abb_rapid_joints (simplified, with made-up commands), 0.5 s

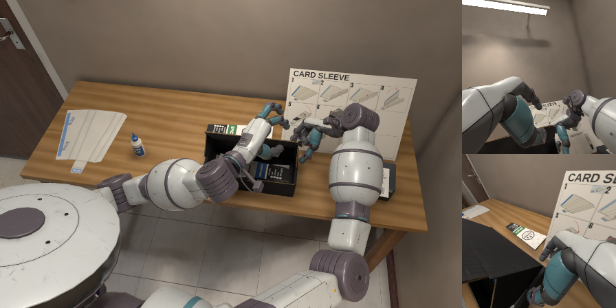R joints 83 32 -29 69 81 -93 -4, 826 -236 99, -47 32 -82, 78 59 -22, 47, tips 21 12 153, 22 104 155, 9 54 93. L joints 77 8 -58 123 -18 -84 76, 696 -200 302, 66 -42 -62, -73 -18 -66, 63, tips 17 -26 152, 30 -90 155, 6 -130 150. Torso joints 403. Base. Camera 73 -336 1082, 53 25 -81, 39 -92 -3
T_ROB_R: MoveAbsJ [82.6,32.4,-29.1,69.0,80.8,-92.9,-4.4], v10, fine, tool0;
T_ROB_R: g_MoveTo 46.9;
T_ROB_R: Set_thumb [21.1,11.6,153.1];
T_ROB_R: Set_index [21.5,103.7,154.5];
T_ROB_R: Set_middle [8.8,54.1,92.9];
T_ROB_L: MoveAbsJ [77.2,8.2,-57.8,122.6,-18.4,-83.9,75.9], v10, fine, tool0;
T_ROB_L: g_MoveTo 63.4;
T_ROB_L: Set_thumb [16.9,-26.1,152.4];
T_ROB_L: Set_index [29.6,-90.0,154.7];
T_ROB_L: Set_middle [6.0,-129.8,149.6];
Set_torso [402.6];
Set_base [0.0,0.0,0.0];

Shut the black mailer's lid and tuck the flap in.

T_ROB_R: MoveAbsJ [80.6,32.1,-29.2,70.2,80.4,-91.6,-4.7], v50, fine, tool0;
T_ROB_R: g_MoveTo 47.0;
T_ROB_R: Set_thumb [20.9,11.3,153.1];
T_ROB_R: Set_index [21.5,103.9,154.6];
T_ROB_R: Set_middle [8.8,54.0,92.9];
T_ROB_L: MoveAbsJ [75.3,8.8,-60.5,118.9,-23.7,-79.0,78.7], v100, fine, tool0;
T_ROB_L: g_MoveTo 67.8;
T_ROB_L: Set_thumb [17.0,-26.2,152.5];
T_ROB_L: Set_index [29.1,-90.2,154.6];
T_ROB_L: Set_middle [5.9,-139.6,151.5];
Set_torso [401.0];
Set_base [0.0,0.1,0.0];
